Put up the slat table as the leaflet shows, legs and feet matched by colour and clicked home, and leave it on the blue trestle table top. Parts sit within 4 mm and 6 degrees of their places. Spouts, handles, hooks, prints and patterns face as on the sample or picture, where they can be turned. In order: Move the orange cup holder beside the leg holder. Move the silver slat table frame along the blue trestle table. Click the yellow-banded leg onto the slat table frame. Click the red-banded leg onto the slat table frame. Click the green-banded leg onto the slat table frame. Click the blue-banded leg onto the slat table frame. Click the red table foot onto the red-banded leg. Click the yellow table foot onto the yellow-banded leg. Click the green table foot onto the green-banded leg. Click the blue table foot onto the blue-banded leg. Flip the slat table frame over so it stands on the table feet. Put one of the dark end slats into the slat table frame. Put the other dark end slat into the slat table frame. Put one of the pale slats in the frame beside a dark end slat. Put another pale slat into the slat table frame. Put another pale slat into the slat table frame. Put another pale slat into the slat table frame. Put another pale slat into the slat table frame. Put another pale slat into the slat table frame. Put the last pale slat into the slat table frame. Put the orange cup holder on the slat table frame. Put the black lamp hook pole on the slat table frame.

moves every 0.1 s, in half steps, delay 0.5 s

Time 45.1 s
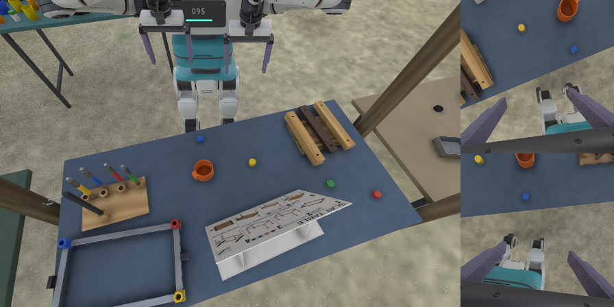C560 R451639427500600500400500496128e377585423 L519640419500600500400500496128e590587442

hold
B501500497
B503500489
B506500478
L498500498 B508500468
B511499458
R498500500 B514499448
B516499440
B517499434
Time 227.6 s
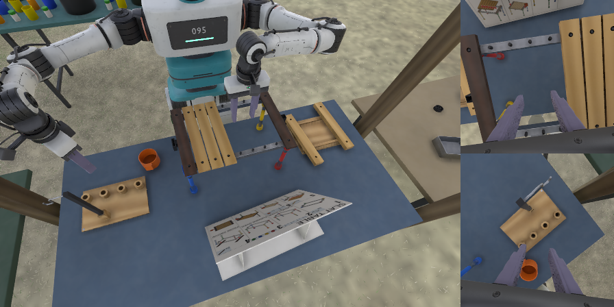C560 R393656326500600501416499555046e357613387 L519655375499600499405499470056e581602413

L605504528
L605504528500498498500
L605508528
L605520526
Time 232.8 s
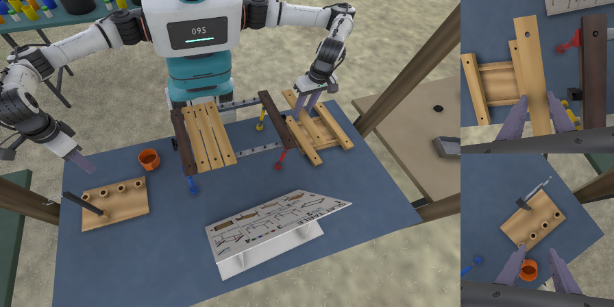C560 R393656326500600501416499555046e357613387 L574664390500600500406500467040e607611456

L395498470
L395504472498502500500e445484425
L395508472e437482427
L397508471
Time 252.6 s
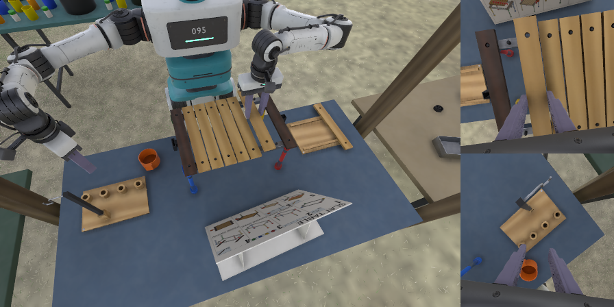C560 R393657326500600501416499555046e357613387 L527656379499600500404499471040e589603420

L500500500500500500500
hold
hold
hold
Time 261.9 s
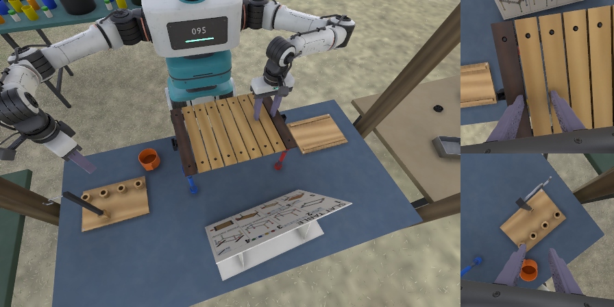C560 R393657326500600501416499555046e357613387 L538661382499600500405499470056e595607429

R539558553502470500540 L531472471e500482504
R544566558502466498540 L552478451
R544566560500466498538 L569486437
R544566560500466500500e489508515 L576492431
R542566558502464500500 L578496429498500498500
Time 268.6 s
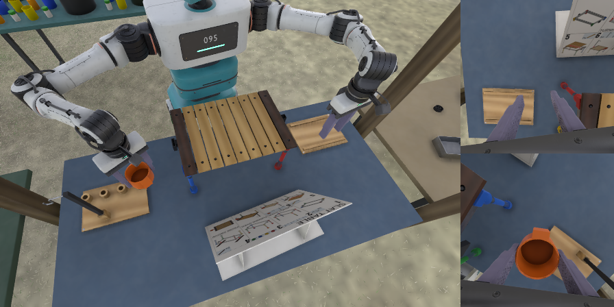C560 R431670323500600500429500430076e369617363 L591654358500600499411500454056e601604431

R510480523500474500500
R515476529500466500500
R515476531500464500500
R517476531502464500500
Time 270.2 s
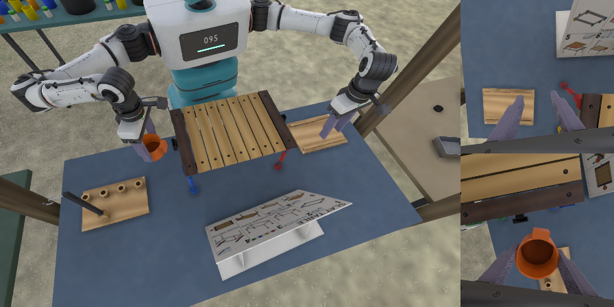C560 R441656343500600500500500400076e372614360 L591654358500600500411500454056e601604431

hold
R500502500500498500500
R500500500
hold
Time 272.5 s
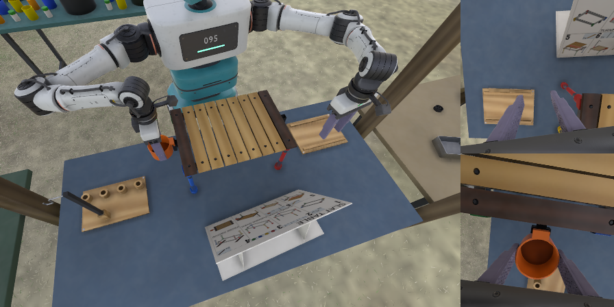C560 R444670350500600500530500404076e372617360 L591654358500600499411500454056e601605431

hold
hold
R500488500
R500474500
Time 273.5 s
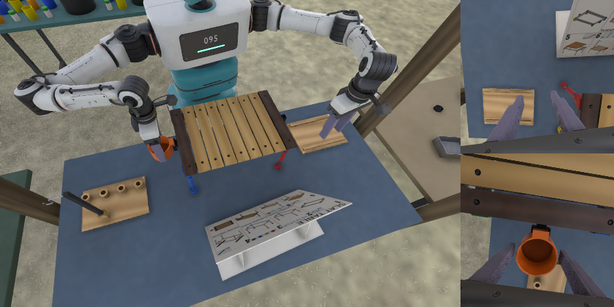C560 R444668350500600500530500404091e372617360 L591654358500600499411500454056e601605431

R427464432504502480460
R425468433504502482460
R423472431504502482500
R423480427504502482500
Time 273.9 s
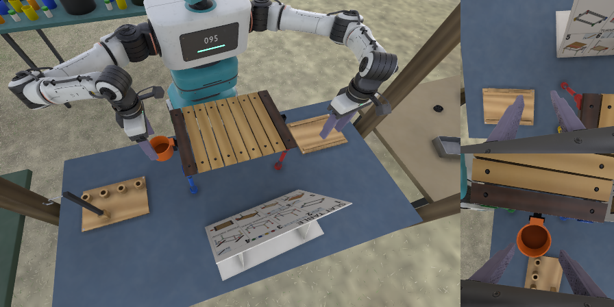C560 R439657345505600502530500404091e367614365 L592654358500600499411500454056e601605431

R425484425504502482461
R425486427505502484500
R427494428505502484500e523496470
R434500434505504484500e529492465 Le500496502
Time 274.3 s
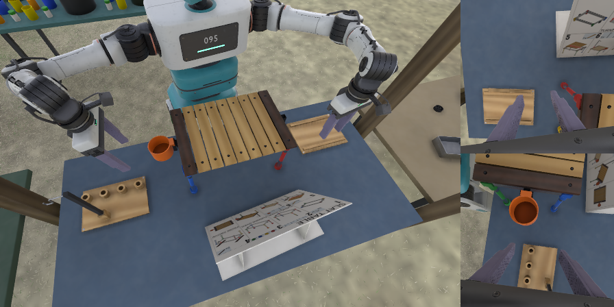C560 R423649330521598506528500404091e359613374 L591654358500600499411500454056e601605431

R449504448503504488500
R467504465499502494500
R484502481
R495502494
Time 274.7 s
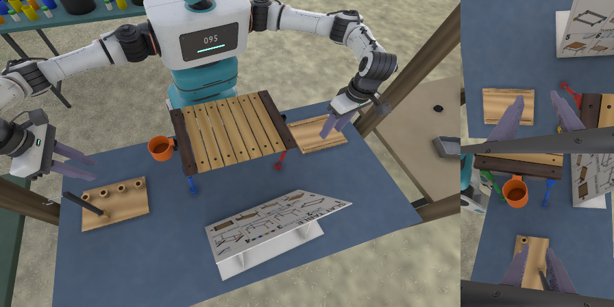C560 R406645314536593510527500404035e361613372 L591654358500600499411500454056e601605431

R500502500500500500500
hold
hold
hold
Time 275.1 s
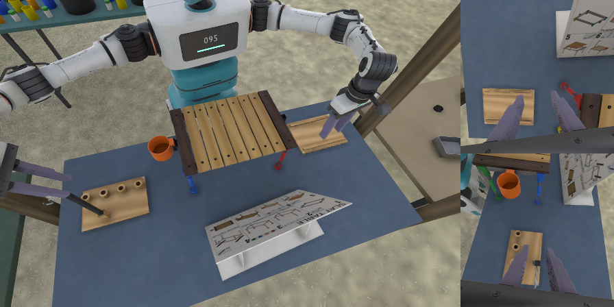C560 R394645303546588512525500403035e366612366 L591654358500600500411500454056e601604431

hold
R502516498500496502500
R504536498500492502500
R502554498500494500500
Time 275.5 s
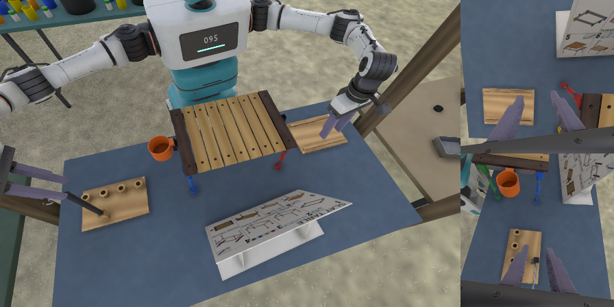C560 R393645303546588511525500403035e367612365 L591654358500600499411500454056e601604431

R500562500500496500500
R500564502
R500560502
R498546500
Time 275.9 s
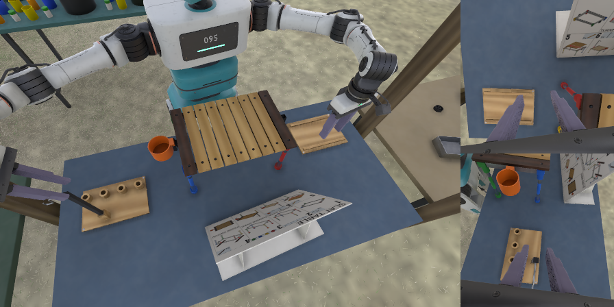C560 R394647303545588512527500404035e367612365 L591654358500600499411500454056e601604431

R498528500
R500514500
hold
hold
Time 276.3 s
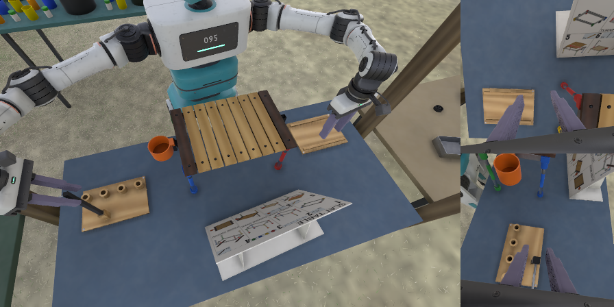C560 R394661303544589514529500404035e366616366 L591654358500600499411500454056e601604431

hold
R500498500500500500464
hold
hold
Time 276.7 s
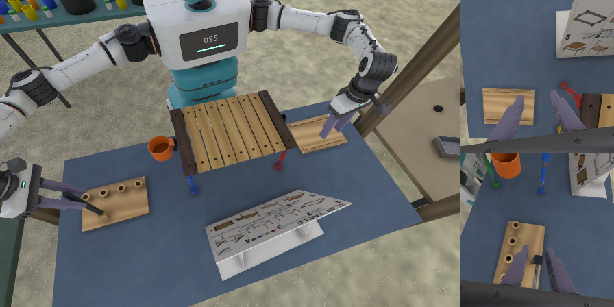C560 R394667303545588514529500404035e365618368 L591654358500600499411500454056e601604431

hold
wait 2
R500492500
R500476500e501490494
R500454500e503484494
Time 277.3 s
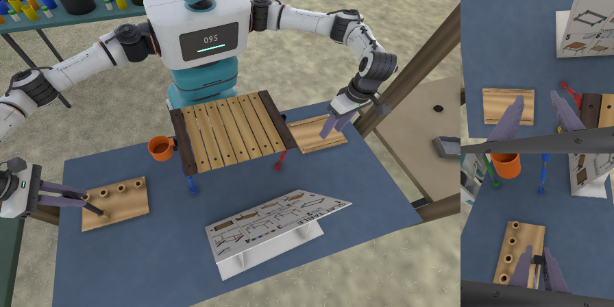C560 R394666303545588514529500404012e365617368 L591654358500600499411500454056e601604431

R500436500e509484489
R517434508e503486494
R550442521500504498500e491490511
R575450533502506498500e486496519
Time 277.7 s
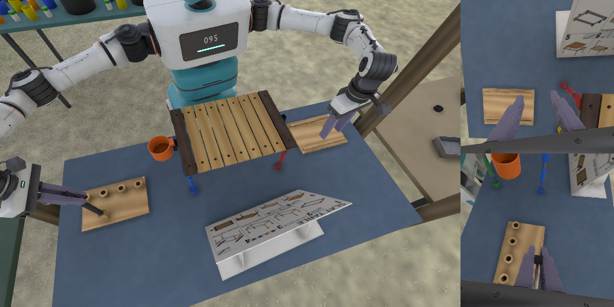C560 R394665303545588514529500404011e365617368 L591654358500600499411500454056e601604431

R582450539502508498500e487494515
R586448538502506498500
R586446538502506498500
R586448538500506498500
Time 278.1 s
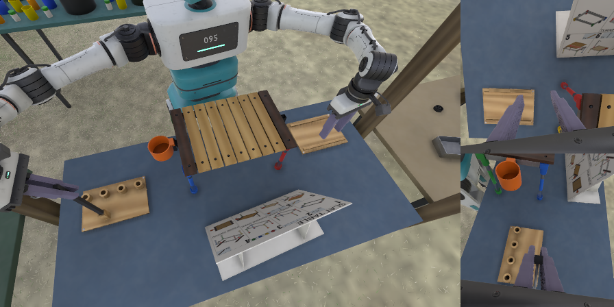C560 R397652304544589513529500404011e366614366 L591654358500600500411500454056e601604431

R584446538500506498500
R582444539502504498500
R582444539502504498500
R582444539500504500500e528480473
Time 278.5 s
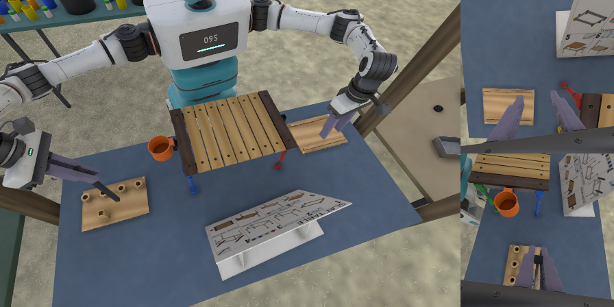C560 R415641312545588511524500403011e363613369 L591654358500600500411500454056e601604431

R582444539500504500500
R582444539500502500500
R580444539500502500500
R582448541
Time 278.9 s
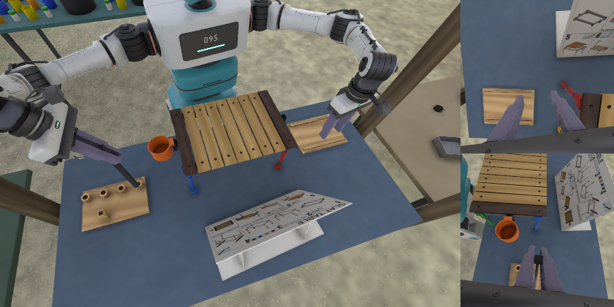C560 R433629320546588509519500402011e366611367 L591654358500600500411500454056e601604431

R584452542500500502500
R586460544e560464470
R591470546e556466477
R593478546e558472479
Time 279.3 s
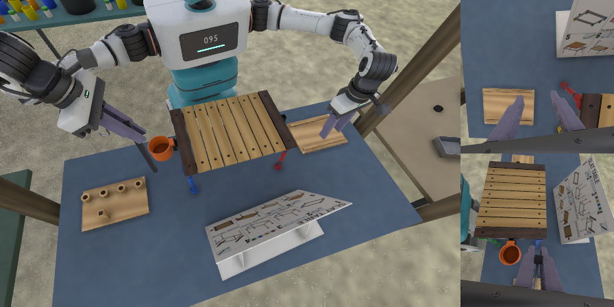C560 R451617329546589508517500401011e373606359 L591654358500600500411500454056e601604431

R595484545502500496500e560476480
R595488547502498496500e565478482
R595492547e567476486
R595494547500498498500
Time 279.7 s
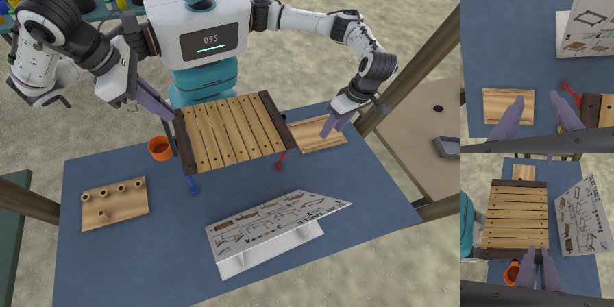C560 R470607338544589507516500401011e386599352 L592654358500600500411500454056e601604431

R595496549500496498500
R593498550500496498500
R593502550500496498500
R593504550500496498500e577478507
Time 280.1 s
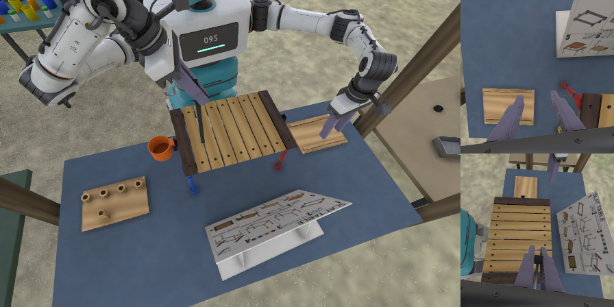C560 R491604349545589508517500402011e400593347 L591654358500600500411500454056e601604431

R593506550500496498500e578478513
R593506552500494498500e580482517
R593510552500494498500
R591512550500494498500
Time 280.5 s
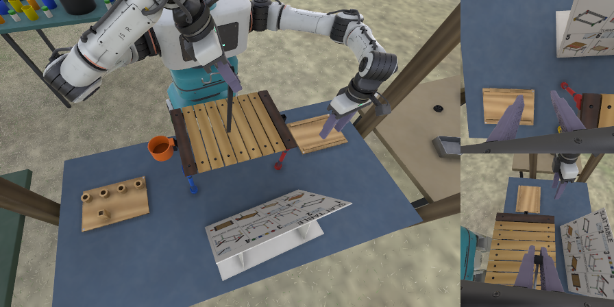C560 R511603359546589509520500402011e418588345 L591654358500600500411500454056e601604431

R591514550500494500500
R585514548500496500500
R576514545500496498500e566492536
R564512536500496498500
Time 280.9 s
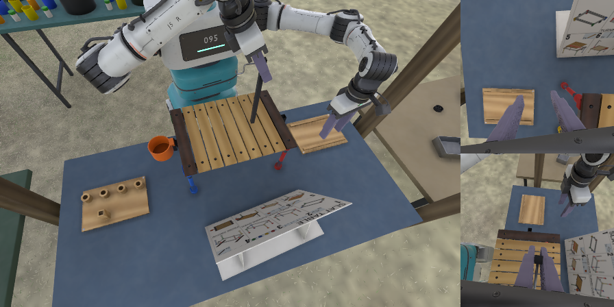C560 R532605370545588511524500403011e436583348 L591654358500600500411500454056e601604431

R551510527500496498500
R536506517
R515504509
R502500502
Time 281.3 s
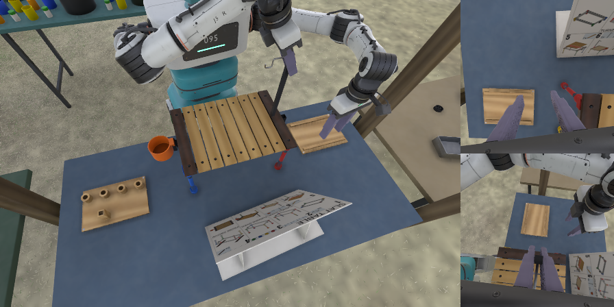C560 R551608381544589513528501404011e454582355 L592654358500600500411500454056e601604431

hold
hold
R502518498
R502534498502500498500
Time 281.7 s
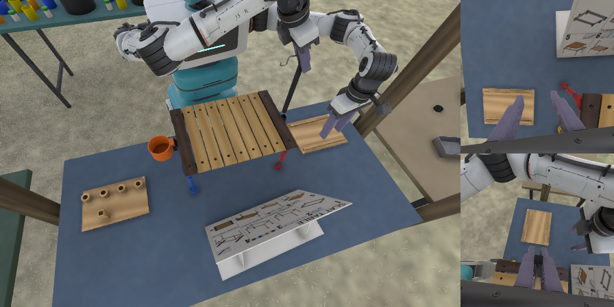C560 R561610387545588514530500405011e464581361 L592654358500600499411500454056e601604431

R502534498
R500522498
R500512500
hold
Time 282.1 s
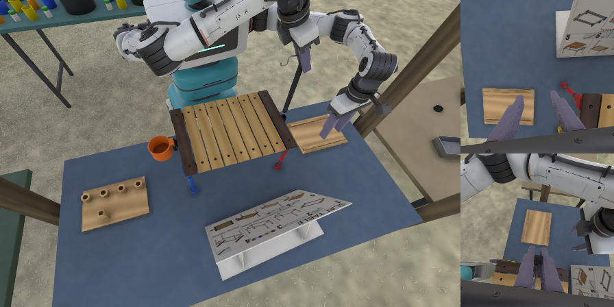C560 R561610387545588514530500405011e464582361 L591654358500600499411500454056e601604431

R500500500500500498500
hold
hold
R502514502
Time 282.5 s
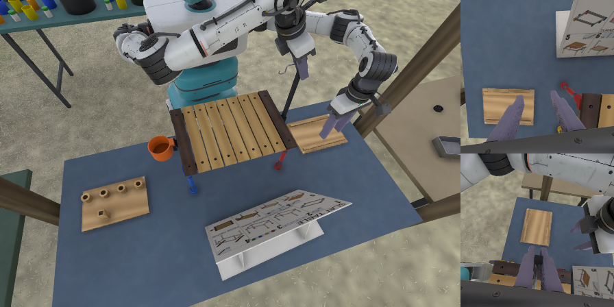C560 R561617386545588515530501404011e464585358 L591654358500600499411500454056e601604431

R502528502
R502526500
R502516500500500498525
hold
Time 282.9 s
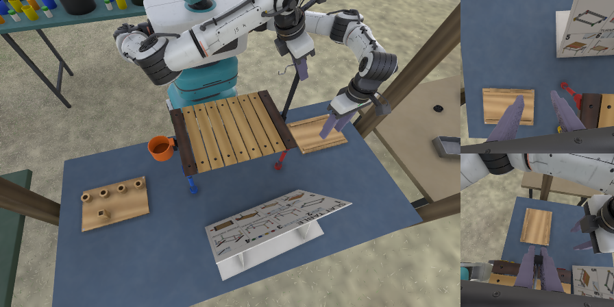C560 R561617386546588514530500404011e463586358 L591654358500600499411500454056e601604431

hold
hold
hold
hold
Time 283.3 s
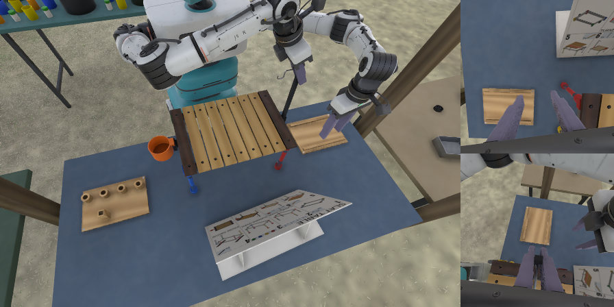C560 R561622386545588514530500404011e463588357 L591654358500600500411500454056e601604431

hold
hold
hold
hold
